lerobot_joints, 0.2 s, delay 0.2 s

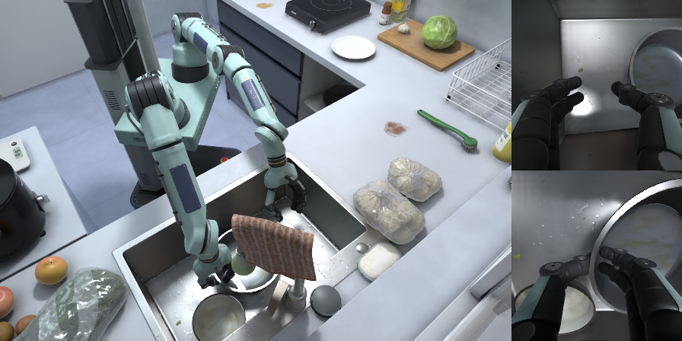R joints 51 35 -11 87 -13 49 -119, 380 -727 693, 5 5 -100, 68 73 7, 2, tips 0 -11 177, 15 14 178, -15 13 178. L joints -52 92 5 29 -35 57 90, 568 -491 756, 25 -38 -89, -71 -69 9, 49, tips 0 37 177, 15 -35 178, -15 -35 178. Torso joints 390. Camera 586 -1155 1741, -12 64 -76, 99 15 -2
{"right_j1.pos": 51.2, "right_j2.pos": 35.2, "right_j3.pos": -10.5, "right_j4.pos": 87.4, "right_j5.pos": -12.9, "right_j6.pos": 48.5, "right_j7.pos": -118.9, "right_grip.pos": 1, "right_thumb_x.pos": 0.0, "right_thumb_y.pos": -10.8, "right_thumb_z.pos": 176.9, "right_index_x.pos": 15.2, "right_index_y.pos": 13.5, "right_index_z.pos": 178.0, "right_middle_x.pos": -15.2, "right_middle_y.pos": 13.5, "right_middle_z.pos": 177.7, "left_j1.pos": -51.6, "left_j2.pos": 92.4, "left_j3.pos": 5.0, "left_j4.pos": 28.7, "left_j5.pos": -34.7, "left_j6.pos": 57.0, "left_j7.pos": 90.1, "left_grip.pos": 32, "left_thumb_x.pos": 0.0, "left_thumb_y.pos": 37.1, "left_thumb_z.pos": 177.0, "left_index_x.pos": 15.2, "left_index_y.pos": -34.9, "left_index_z.pos": 178.4, "left_middle_x.pos": -15.2, "left_middle_y.pos": -34.9, "left_middle_z.pos": 178.4, "t1.pos": 390.4}

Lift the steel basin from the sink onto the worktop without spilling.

{"right_j1.pos": 44.7, "right_j2.pos": 33.5, "right_j3.pos": -11.6, "right_j4.pos": 94.0, "right_j5.pos": -13.4, "right_j6.pos": 43.7, "right_j7.pos": -110.8, "right_grip.pos": 0, "right_thumb_x.pos": 0.0, "right_thumb_y.pos": 15.8, "right_thumb_z.pos": 160.9, "right_index_x.pos": 15.2, "right_index_y.pos": -8.8, "right_index_z.pos": 168.0, "right_middle_x.pos": -15.2, "right_middle_y.pos": -7.4, "right_middle_z.pos": 168.1, "left_j1.pos": -51.6, "left_j2.pos": 92.0, "left_j3.pos": 5.0, "left_j4.pos": 29.4, "left_j5.pos": -34.6, "left_j6.pos": 56.6, "left_j7.pos": 90.5, "left_grip.pos": 33, "left_thumb_x.pos": 0.0, "left_thumb_y.pos": 37.0, "left_thumb_z.pos": 177.0, "left_index_x.pos": 15.2, "left_index_y.pos": -35.3, "left_index_z.pos": 178.4, "left_middle_x.pos": -15.2, "left_middle_y.pos": -35.3, "left_middle_z.pos": 178.4, "t1.pos": 390.5}
